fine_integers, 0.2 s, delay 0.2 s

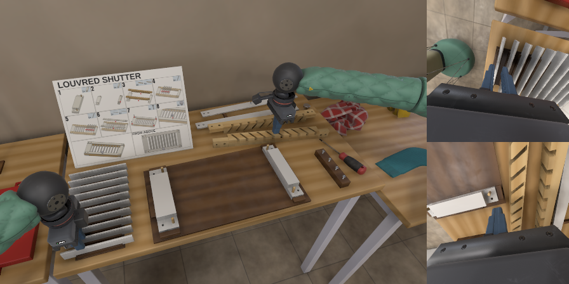R 755 -227 102, 0 0 -100, 100 -3 0, 0. L 537 423 76, 0 0 -100, 100 -1 0, 16. Base. Camera 139 193 736, 68 -21 -70, -29 -96 1
75516,-22667,10222,22494,21885,-26,0,53687,42260,7633,22307,22093,-12,1592,0,0,0

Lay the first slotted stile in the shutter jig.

79619,-28086,9017,23664,20656,-82,3200,53696,42232,7642,22310,22095,-8,1592,0,-1,0
